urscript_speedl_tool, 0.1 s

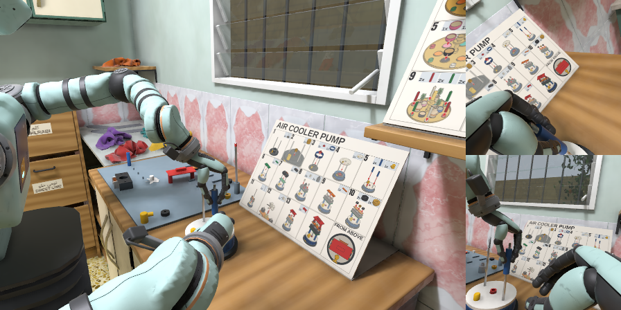R -46 301 454, -24 66 71, 70 -39 60, 12, tips 13 27 104, 18 52 106, 4 52 105. L -42 309 613, 5 98 -17, -95 -1 -33, 6, tips 13 -29 104, 18 -47 105, 3 -47 105. Base. Camera 464, 0 32 95, 100 1 0

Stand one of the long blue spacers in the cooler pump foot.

speedl(in_tool([0.000, 0.000, 0.000, 0.00, 0.00, 0.00]), a=5) # right
rq_move(217) # right
set_thumb([0.000, 0.000, 0.000]) # right
set_index([0.000, 0.000, 0.000]) # right
set_middle([0.000, 0.000, 0.000]) # right
speedl(in_tool([-0.016, -0.001, 0.068, 0.01, 0.32, 0.01]), a=5) # left
rq_move(255) # left
set_thumb([0.000, 0.000, 0.000]) # left
set_index([0.000, 0.000, 0.000]) # left
set_middle([0.000, 0.000, 0.000]) # left
set_base([0.000, 0.000, 0.00])
